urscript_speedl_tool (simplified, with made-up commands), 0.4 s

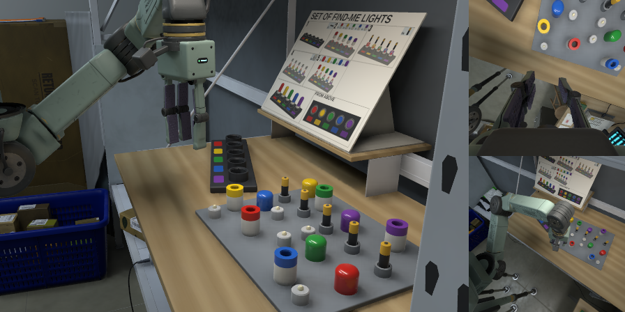R -75 197 674, 0 100 0, 67 0 -75, 44. Base. Camera 376, 0 33 94, 100 1 0

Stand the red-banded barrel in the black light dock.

speedl(in_tool([0.000, 0.000, 0.000, 0.00, 0.00, 0.00]), a=5)
rq_move(162)
set_base([0.194, -0.089, -0.004])
